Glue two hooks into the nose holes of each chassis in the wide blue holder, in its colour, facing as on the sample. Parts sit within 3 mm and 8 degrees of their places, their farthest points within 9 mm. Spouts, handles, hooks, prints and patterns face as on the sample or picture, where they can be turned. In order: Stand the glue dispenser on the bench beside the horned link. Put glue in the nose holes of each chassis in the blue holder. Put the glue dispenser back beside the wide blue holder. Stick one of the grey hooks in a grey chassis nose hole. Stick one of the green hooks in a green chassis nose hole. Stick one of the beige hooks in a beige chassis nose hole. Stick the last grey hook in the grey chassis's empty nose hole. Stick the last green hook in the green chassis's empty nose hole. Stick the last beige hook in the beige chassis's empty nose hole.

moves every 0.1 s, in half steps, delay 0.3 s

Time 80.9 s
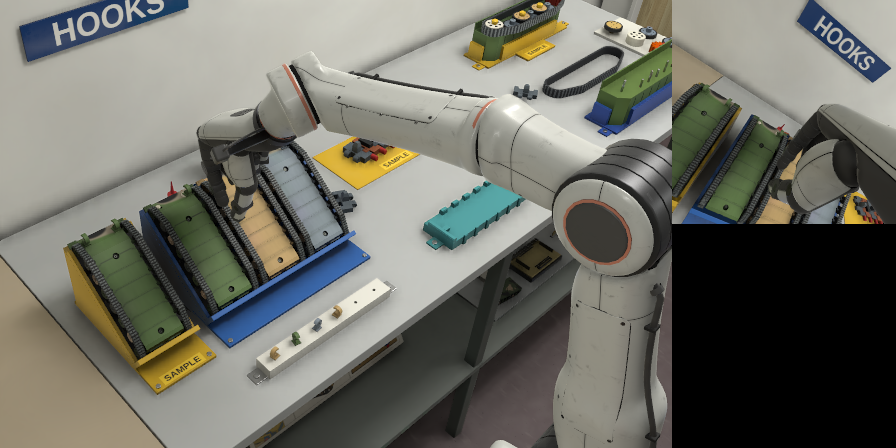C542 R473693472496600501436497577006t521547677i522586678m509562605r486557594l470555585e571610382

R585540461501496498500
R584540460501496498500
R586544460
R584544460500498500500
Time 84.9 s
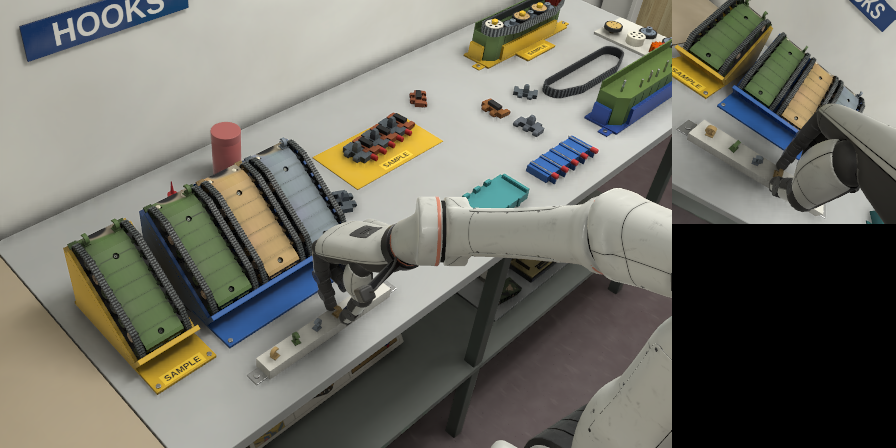C542 R514726454496600504432495573001t521550677i522583679m509562604r486558592l470555583e591609359

R499478502r500500499
R495460508
R487444518498500499500
R470436540498500496500
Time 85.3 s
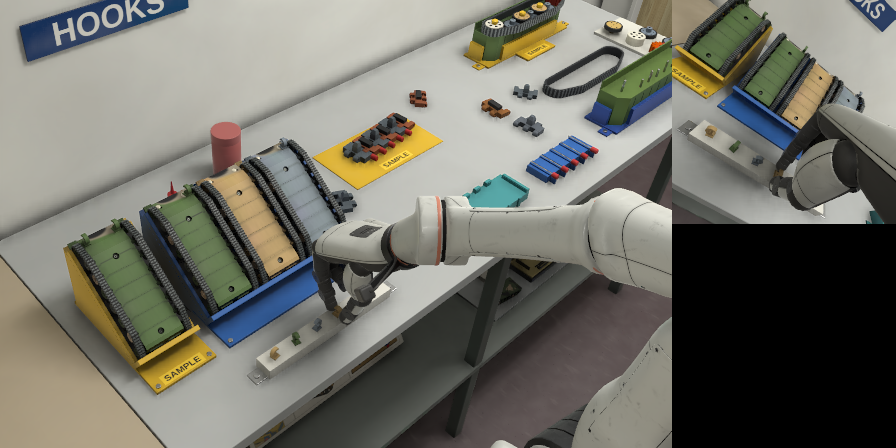C542 R514725454496600504432495573001t521550677i522582678m509562603r486558592l470555583e591609358

R452438562496502495500
R443444575494502494500
R440448581493502496500
R439450580493502496500
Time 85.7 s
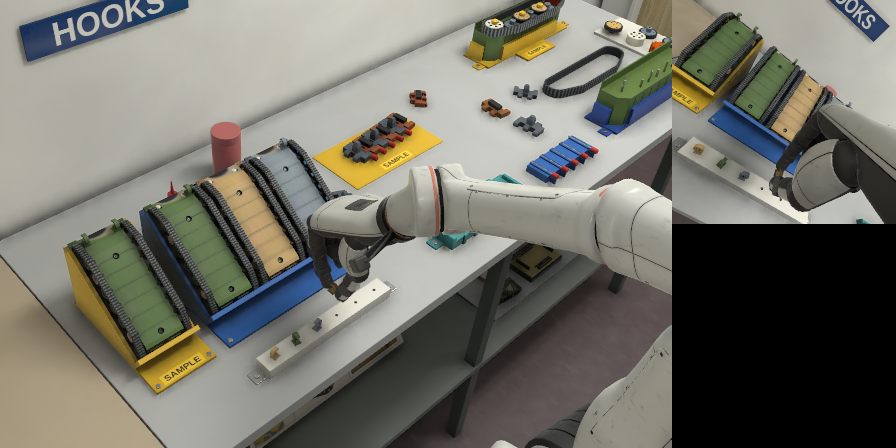C542 R511714458497600503432496573000t521550677i522582678m509562603r486557591l470555582e591609359

R439450580496504495500
R442450577496504495500
R439448580498502496500
R437456581497502498500
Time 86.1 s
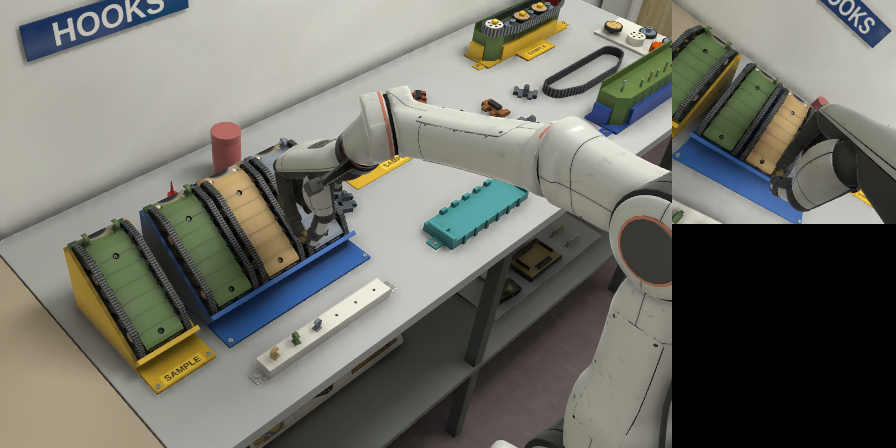C542 R496701477503600497434504575000t521551677i522582678m509562603r486557591l470555582e577609379

R437466578497502498500
R440488573497502498500
R444508564
R459516547
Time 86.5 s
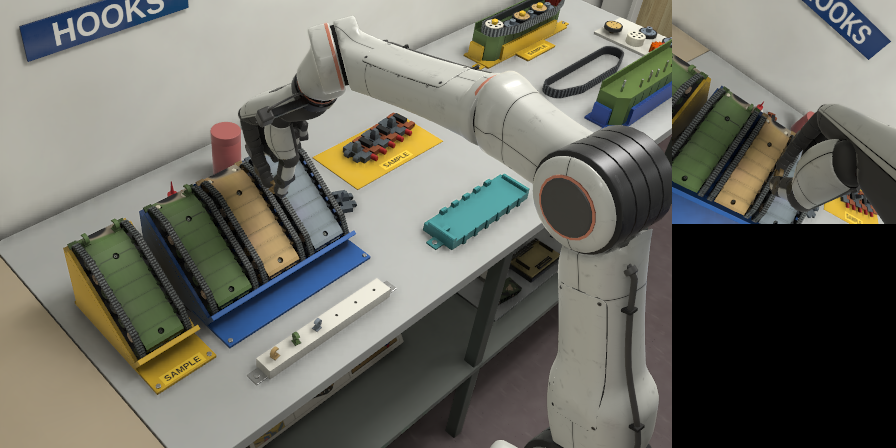C542 R483691494506599492436510576000t521551677i522582678m509562603r486557591l470555582e563615397

R475512529503500502500
R490504513
hold
hold
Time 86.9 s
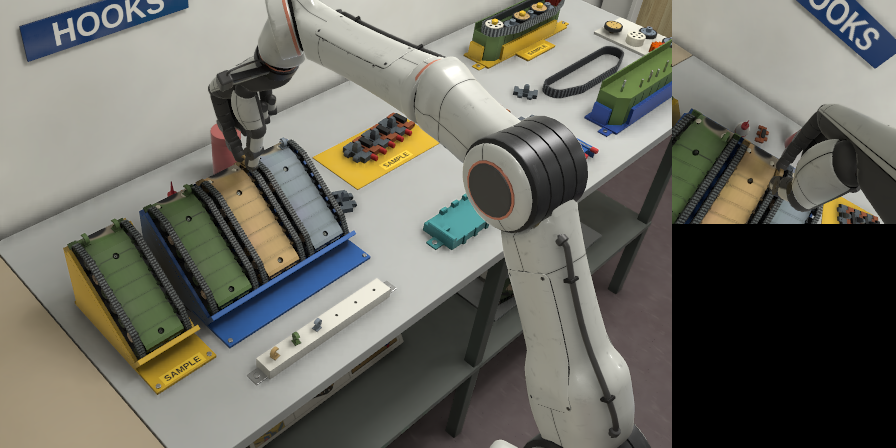C542 R472693506508599490436513576000t521551676i522582678m509562603r486557591l470555582e554623409

hold
hold
hold
R502496497
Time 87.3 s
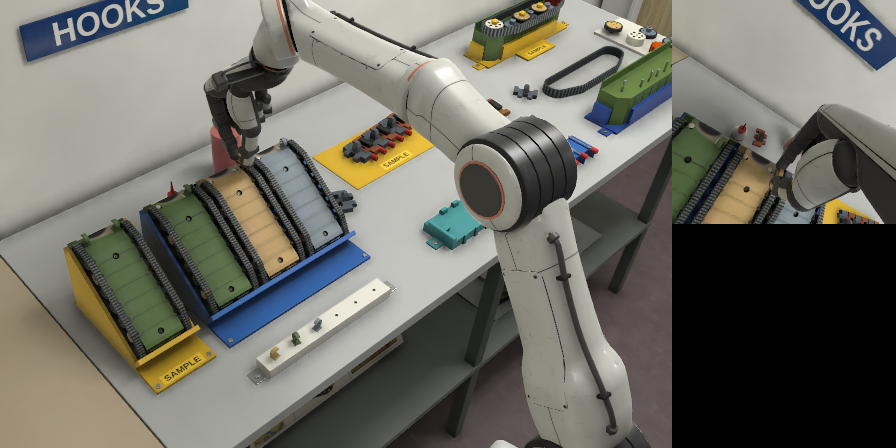C542 R472693507507599491436512576000t521551676i522582678m509562603r486557591l470555582e554623409

hold
hold
hold
hold
R501498498
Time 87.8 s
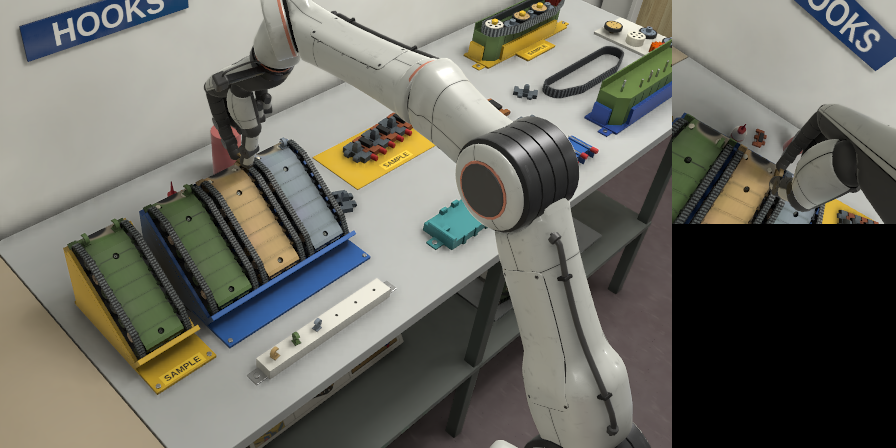C542 R472693507507599491436511576000t521551676i522582678m509562603r486557591l470555582e554623409

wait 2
R499502497501504503500
R498506496501506506500
R498510496501506506500
R498510496501506503500
R499508497
R501504498502500501500
R501502498
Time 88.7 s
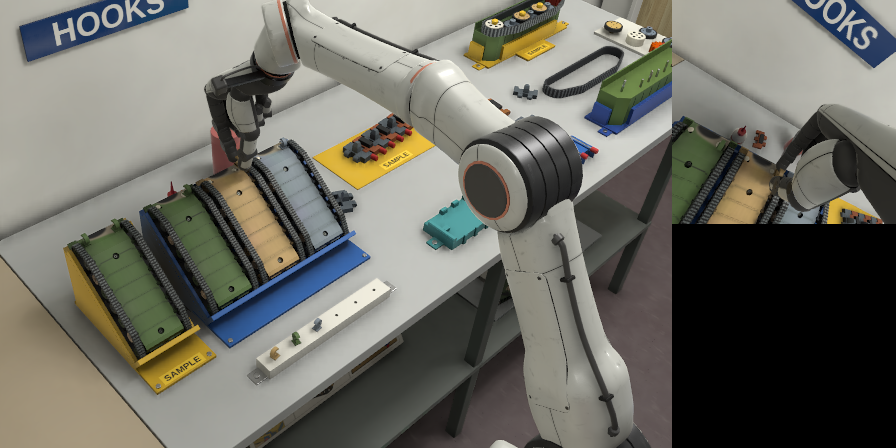C542 R471695507504600492439509579000t521551676i522582678m509562603r486557591l470555582e555622408

hold
hold
Rt500501500
Rt500501500i500501500
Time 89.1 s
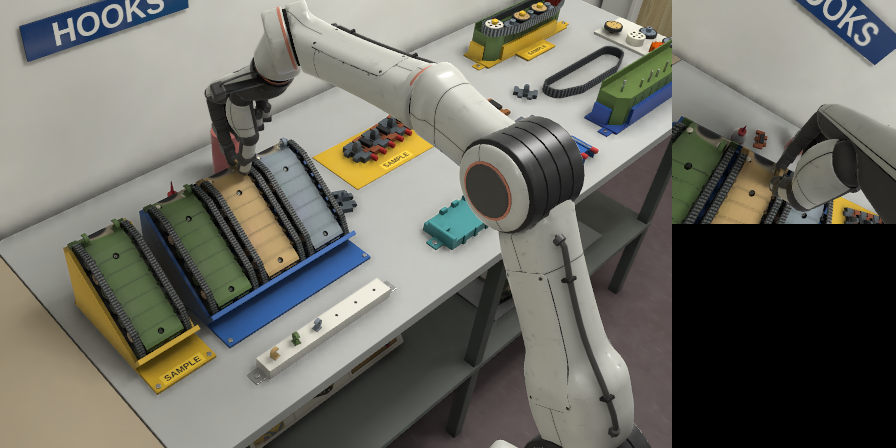C542 R470696507503600492440508579000t521551676i522582678m509562603r486557591l470555582e555622407

Rt500499500
Rt500498500i500502500
Rt500498500i500502500
hold
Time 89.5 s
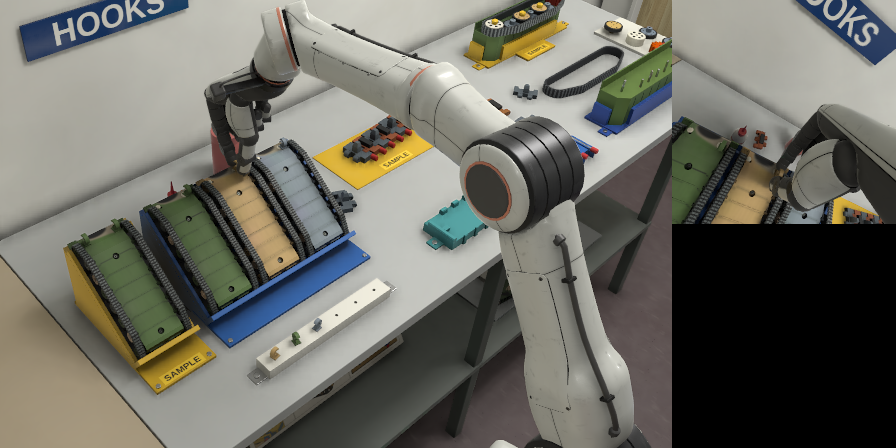C542 R470696507503600492440508579001t521550677i522582678m509562603r486557591l470555582e555622407

Rt500499500
Ri499501500m500500501r500500501l500500501
R500498500i499502500m500500502r500500502l500500502
R499498502
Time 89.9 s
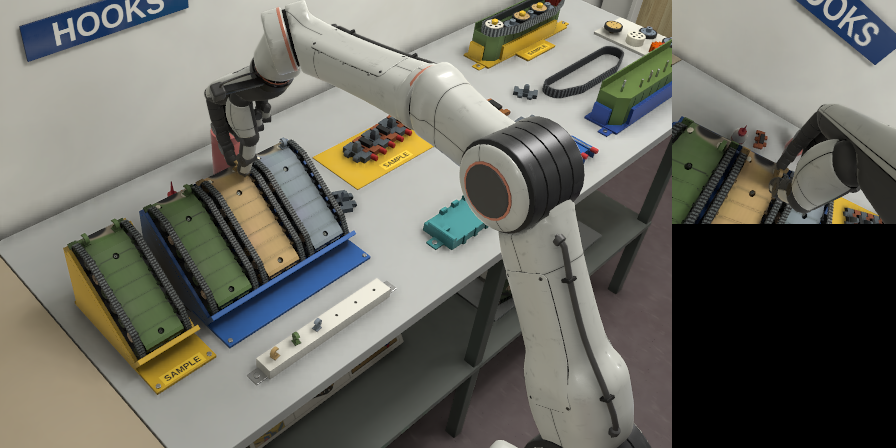C542 R470697507503600492440508579004t521548677i523584678m509562603r486557591l470555582e555622407

R499498502
R499498502i500502501
R499496502
R501494498
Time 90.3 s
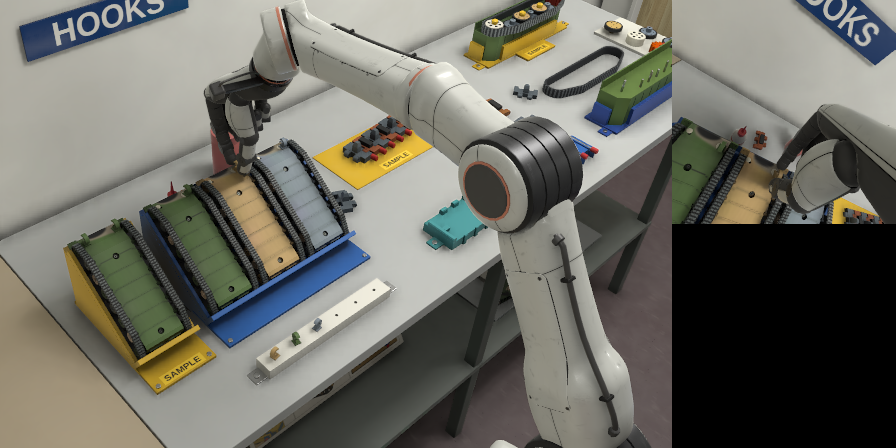C542 R470697507503600492440508579005t521548677i522585678m509562605r486557593l469555584e555622408

hold
hold
hold
R503484499r499500501
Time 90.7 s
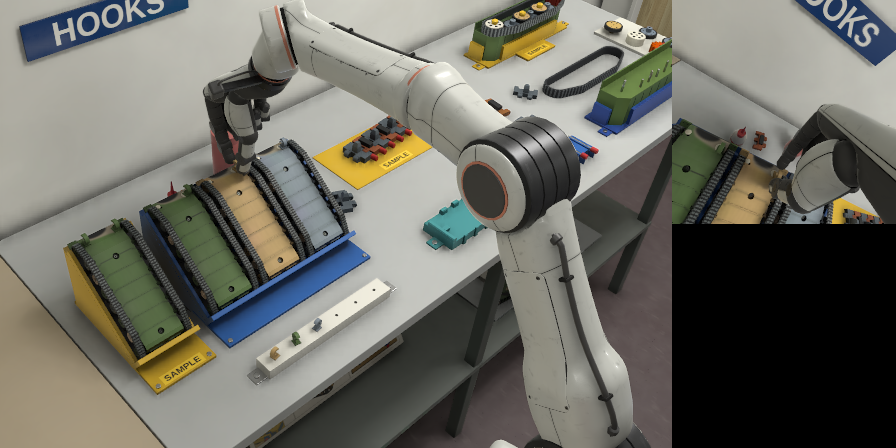C542 R470696507503600492440508579005t521548677i522586678m509562605r486557593l469555584e554623408

R505468496
R519454481500494500500
R533456462500486500500
R548476445502468501500
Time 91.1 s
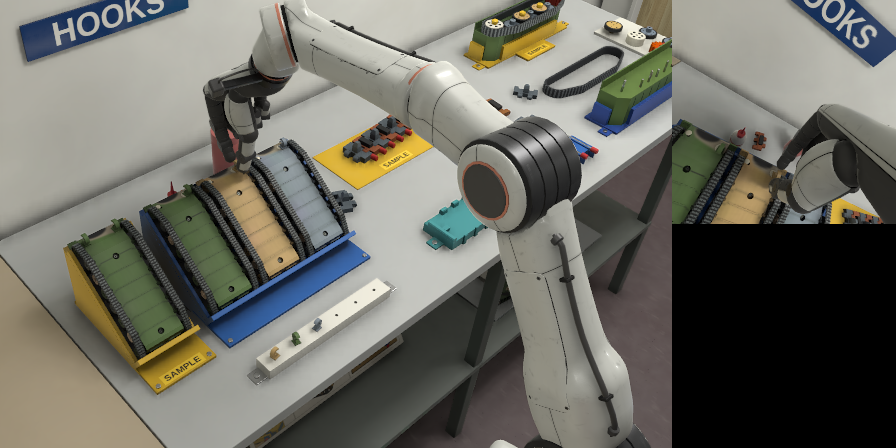C542 R470693507503600492440508579005t521548677i522586678m509562605r486557594l469555584e555622407

R557502434501448503500
R557520432501440503500
R549524434499438502500
R543530430499436502500
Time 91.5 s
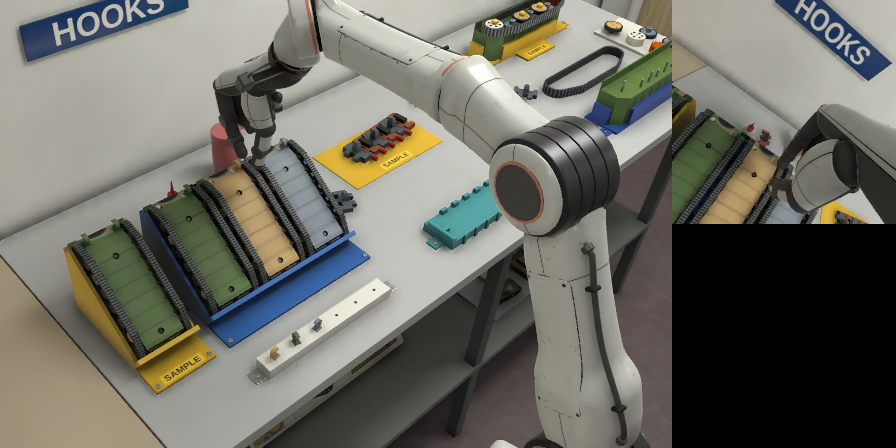C542 R478688498504600494426507567005t521548677i522586678m509562605r485557594l469555584e561617401

R543536430498436503500
R544540426498434503500
R541540427498432503500
R541542427496432502500
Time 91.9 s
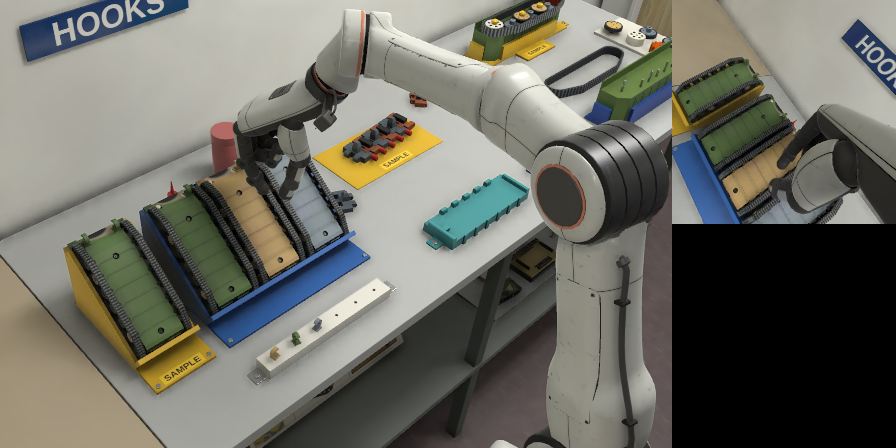C542 R489695482504600499402504521005t521548677i522586678m509562605r485557594l469555584e570612393

R544542426496432502500
R544542426496432502500
R542542425494432501500
R539546430494442501500
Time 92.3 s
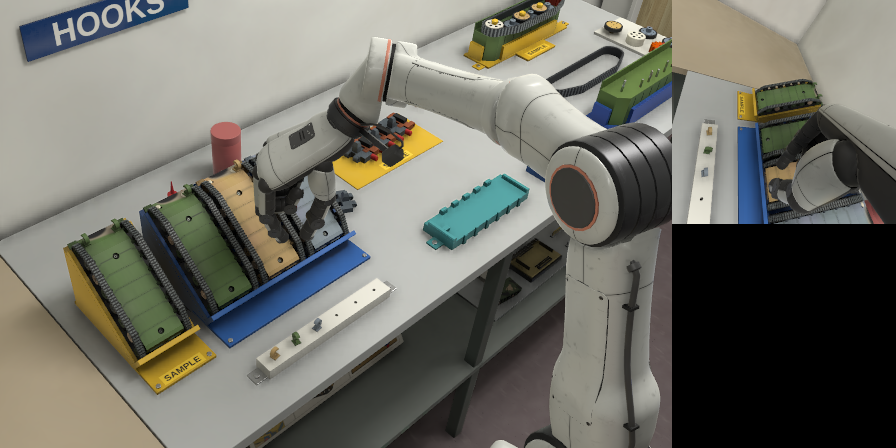C542 R498704466502600502404502470005t521548677i522586678m509562605r485557594l469555584e572612392

R536550438494462499500
R526546455495480497500
R514538478497492498500
R504524493
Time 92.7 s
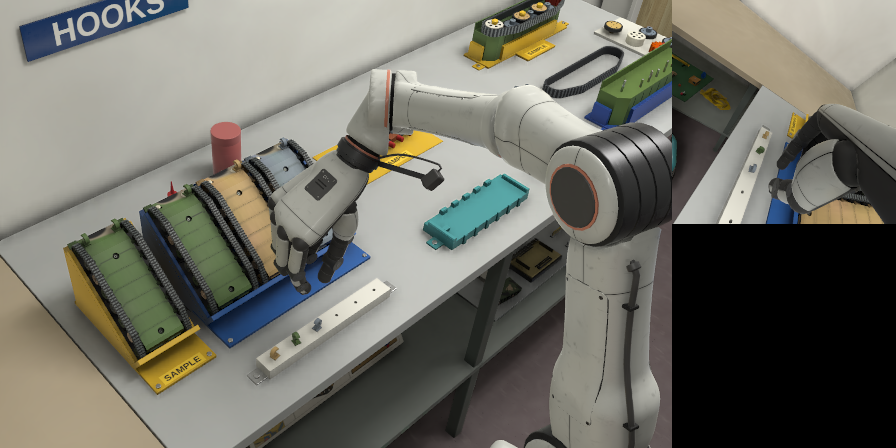C542 R506714452499600502424501435005t521548677i522586678m509562605r485557594l469555584e572612392

R501512498
R501502498
hold
hold
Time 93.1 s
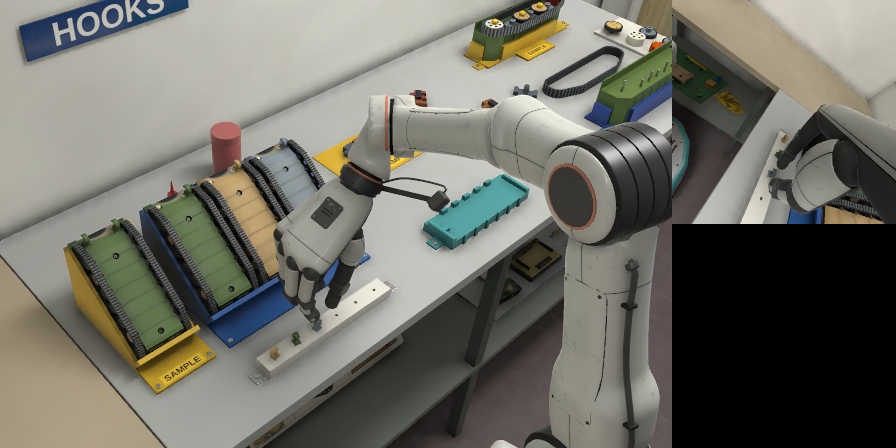C542 R507720449500600501426500432005t521548677i522586678m509562605r485557594l469555584e572612393

R501500498
R498506496
R495514492
R495520492
R498522496
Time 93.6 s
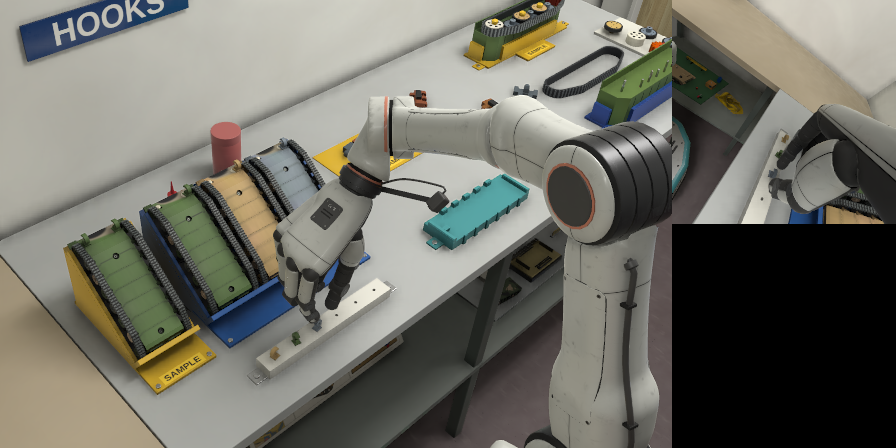C542 R507720449500600500426500432005t521548677i522586678m509562605r485557594l469555584e571612393

R499518497
R501512498
hold
hold
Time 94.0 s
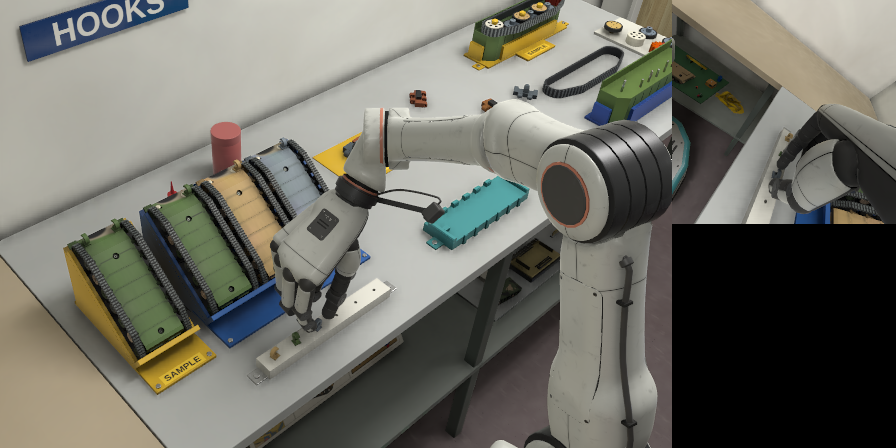C542 R506725448500600500426500432005t521548677i522586678m509562605r485557594l469555584e570613395

hold
Rt500503500i500497500
Rt500505500i500495500
Rt500505500i500494500
Rt500501500i500494500
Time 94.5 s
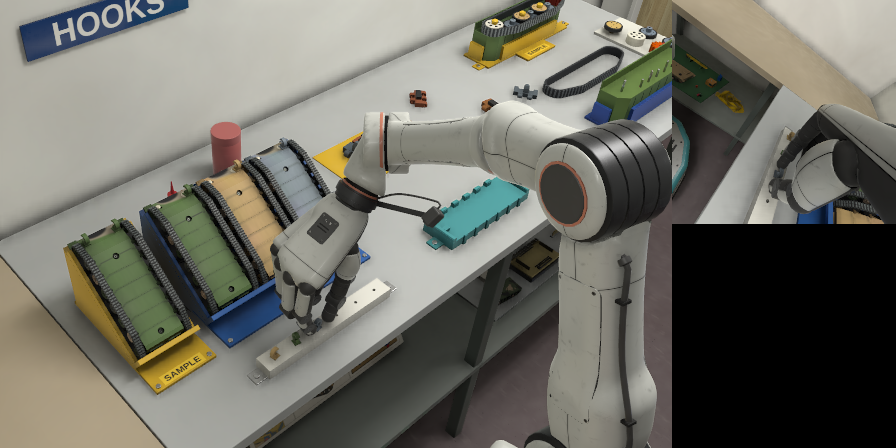C542 R506726448500600500426500432004t521548677i522585678m509562605r485557594l469555584e570613395

Rt500501499i500498499r500500499
Ri500499499m500500499r500500498l501500499
Rm500500498
Rl501500498
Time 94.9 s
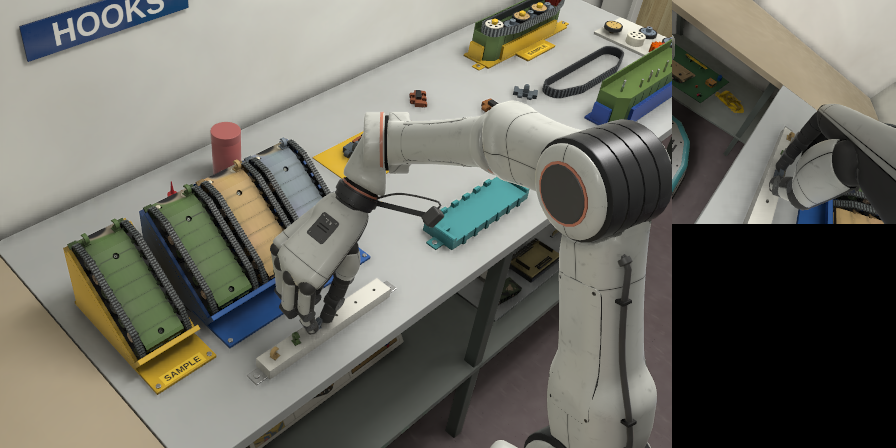C542 R506726448500600500426500432000t521550677i522581679m509562605r485557594l469555584e570613395

hold
hold
R500490500
R500480500
R500462504500502500500
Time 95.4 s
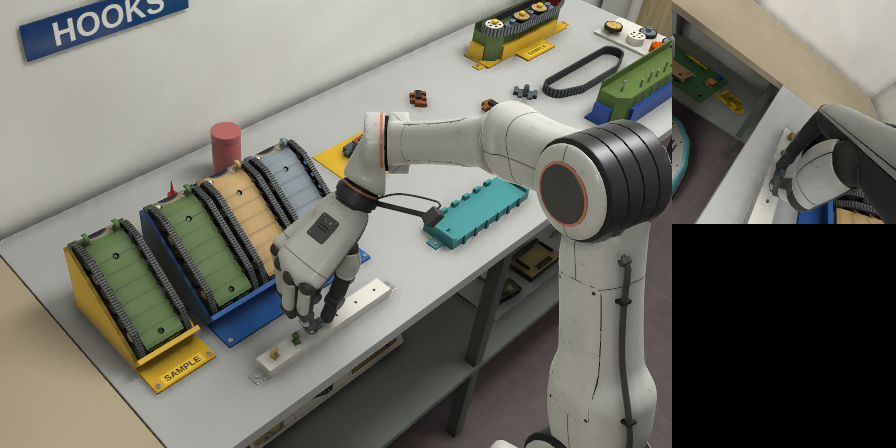C542 R506726448500600500426500432001t521550677i522582678m509562603r486557592l470555583e570613395

R497446517500508500500
R488440542501528498500
R479444567502550497500
R475448581502562497500
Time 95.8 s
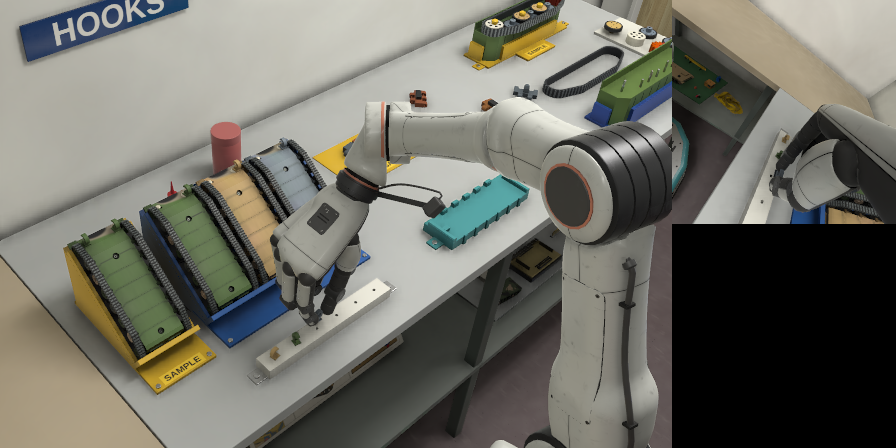C542 R506720449500600501425500433001t521550677i522582678m509562603r486557592l470555583e571612393

R475454586503566495500
R474456590503570495500
R474456587505570496500
R474456587505568496500
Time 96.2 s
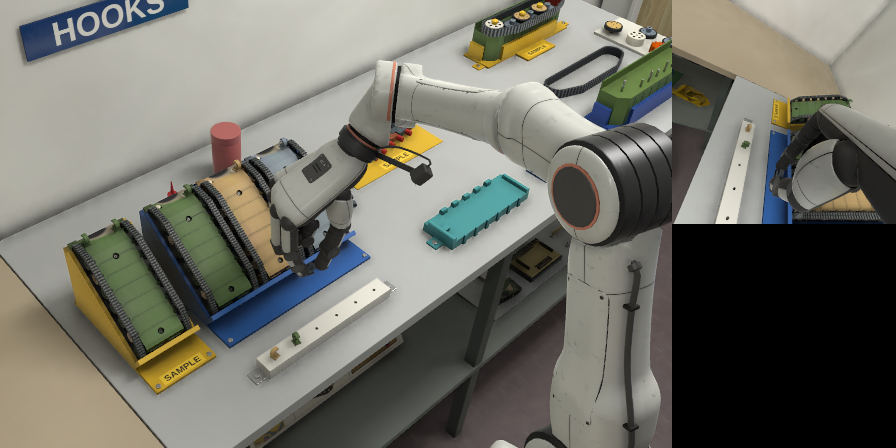C542 R502708463503600500406503465001t521550677i522582678m509562603r486557592l470555582e572612392

R474458587505568496500
R473458589502570497500
R473458589502568497500
R469464591503568495500
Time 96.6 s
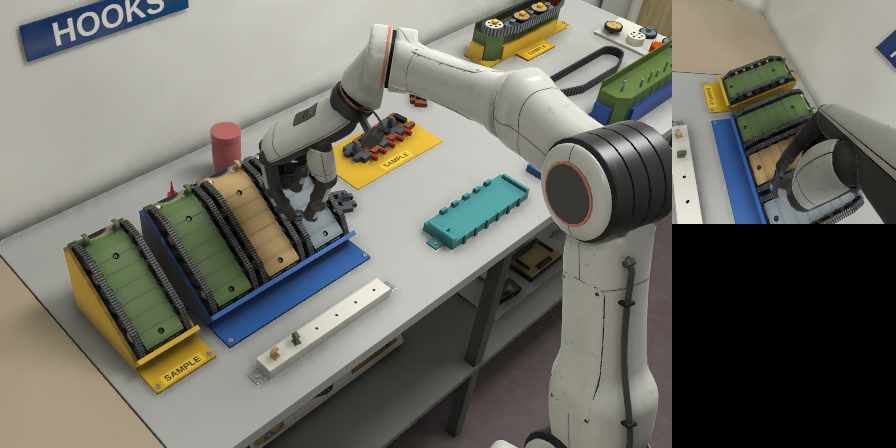C542 R496698485508600497403508523001t521550677i522582678m509562603r486557592l470555582e571613395

R464474588503564495500
R459494581504550498500
R457514565504528498500
R464520546503512499500
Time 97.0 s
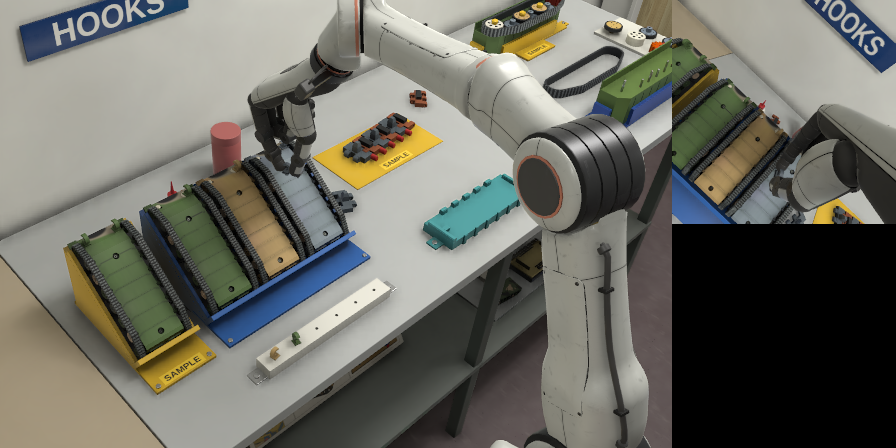C542 R489690504508599491427512567001t521550677i522582678m509562603r486557592l470555582e564617404

R476516527
R488508511504500500500
hold
hold
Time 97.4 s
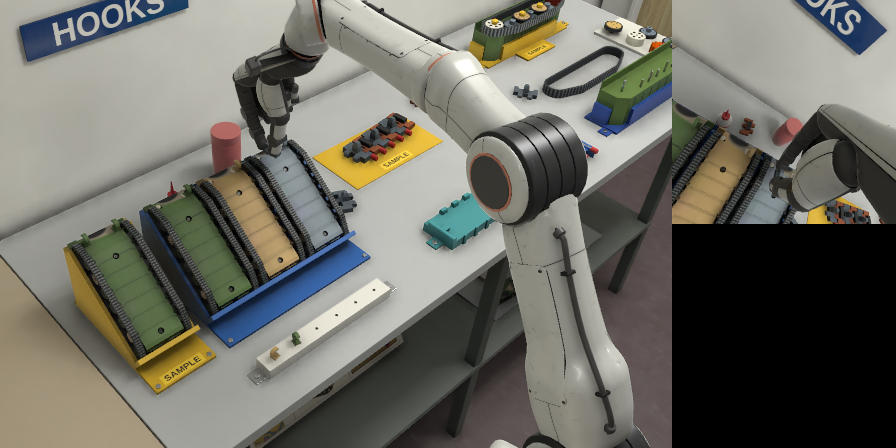C542 R482692515508599489437513576001t521550677i522582678m509562603r486557592l470555582e557623412

hold
hold
hold
hold
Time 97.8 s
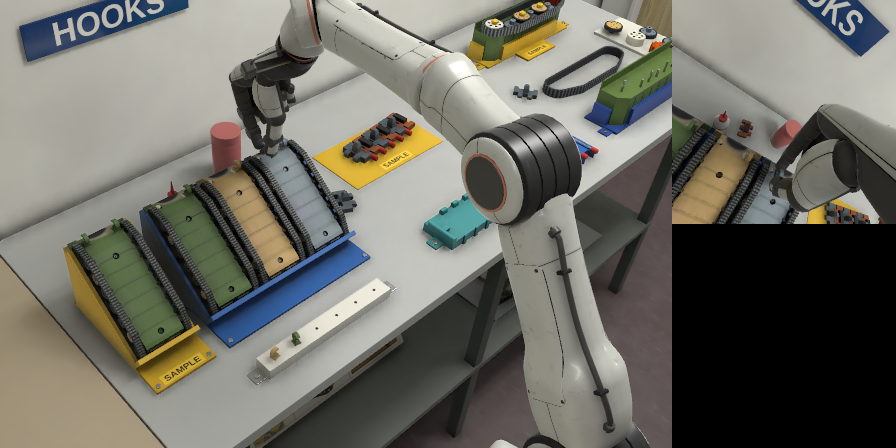C542 R481693516508599491436512576001t521550677i522582678m509562603r486557592l470555582e556624413

R499502497503506502500
R496504495507512504500
R495508492508512505500
R497508493507508504500
R499508497
R500506500
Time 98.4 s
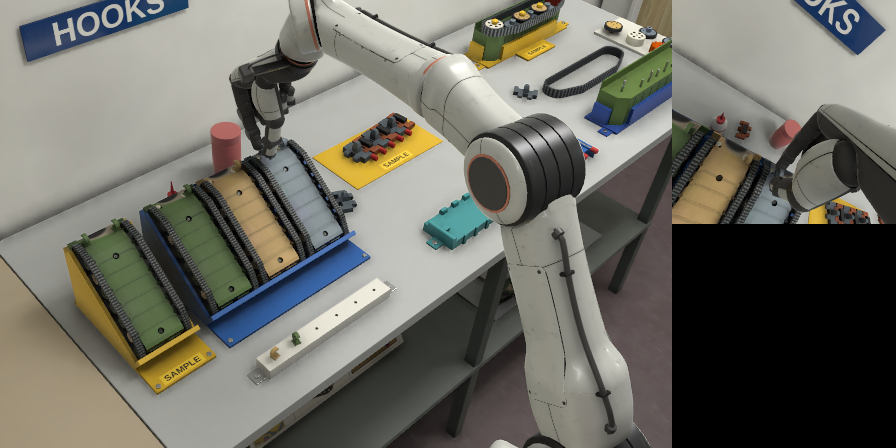C542 R480694515506600493440509579001t521550677i522582678m509562603r486557592l470555582e557623411

R501504498
hold
hold
hold
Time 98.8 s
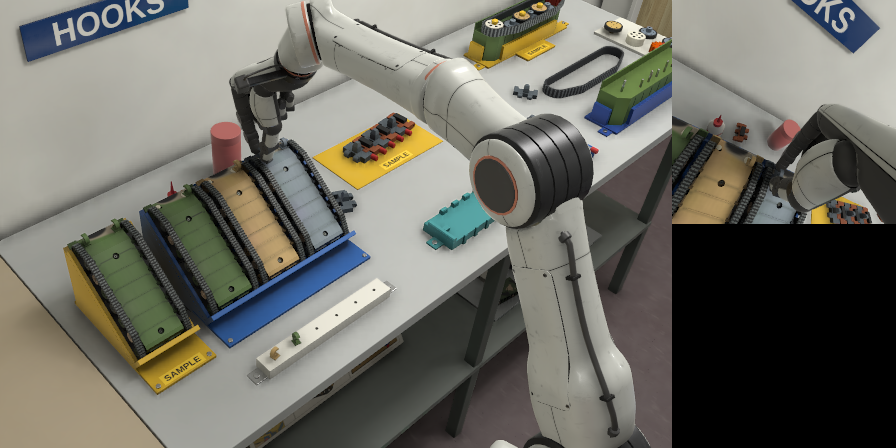C542 R479696515504600496442506582001t521550677i522582678m509562603r486557592l470555582e557622409

Rt501501500
Rt500501500i500499500
Rt500499500i500501500
Ri500502500
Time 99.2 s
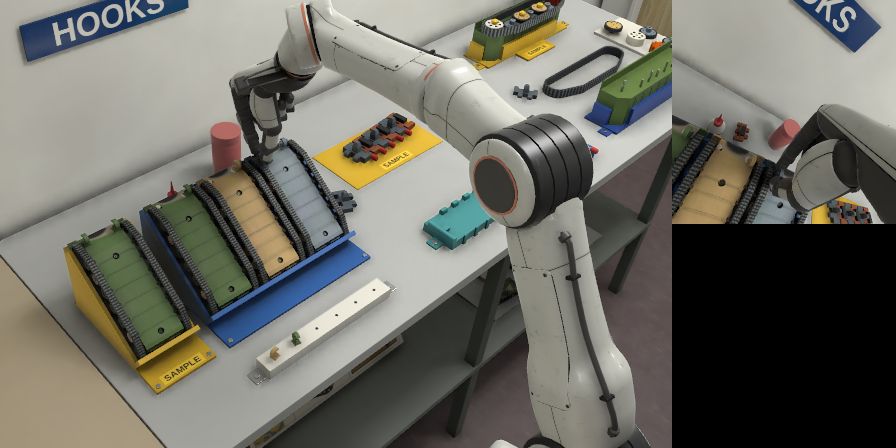C542 R479696515504600496442506582001t521550676i522582678m509562603r486557592l470555582e557622409

Rt500498500i500502500
Rt500497500i500503500
hold
Ri499502500
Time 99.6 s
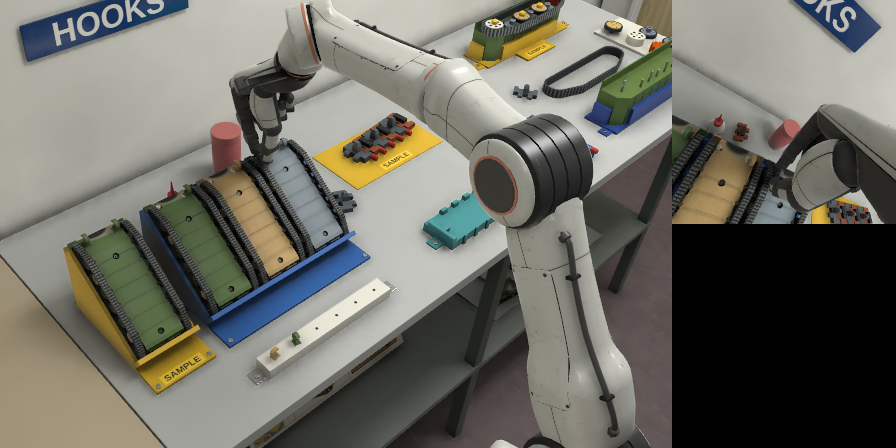C542 R479696515504600496442506582002t521549677i522583678m509562603r486557592l470555582e557622409

Rt500501500i499502500
R500498500t500501500
R499498502i499502500
R498498503i499502500m500500501l500500501
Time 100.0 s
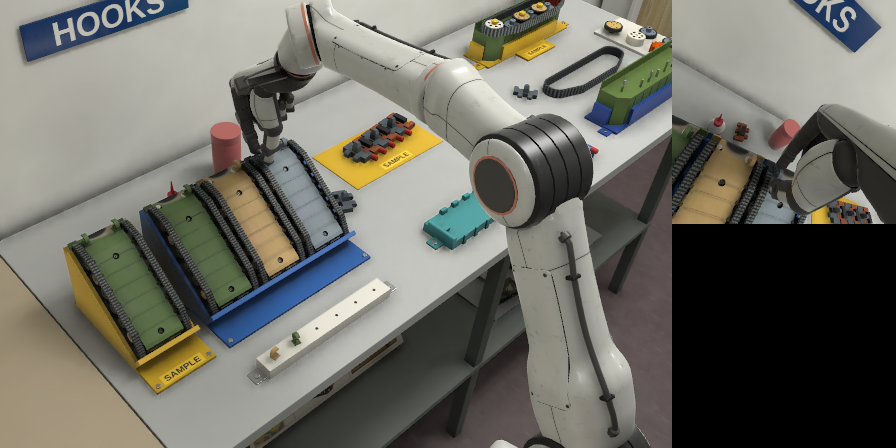C542 R479696515504600496442506582005t521547677i522584678m509562603r486557592l470555582e557622409

R499496502i500501500r500500501
Rm500500501l500500501
R502496497r500500501
R502496497m499500501r500500501l501500501
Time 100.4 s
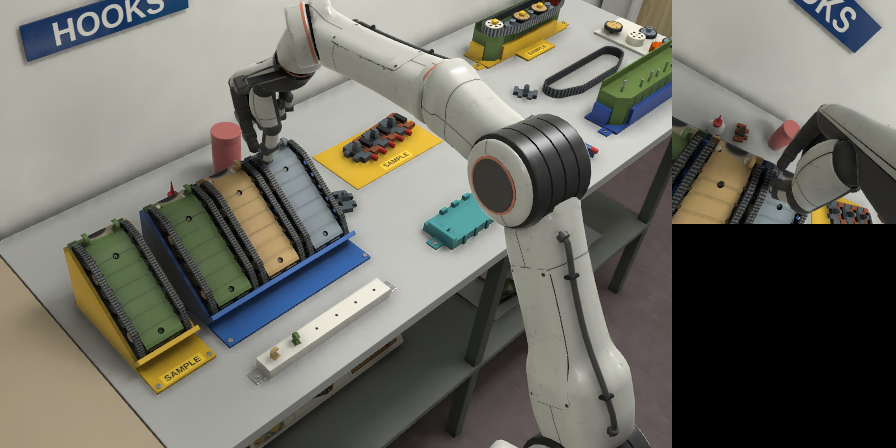C542 R479696516504600496442506582006t521547677i522586678m509562604r486557592l470555583e557622410

hold
hold
R501484498
R505468496499504502500
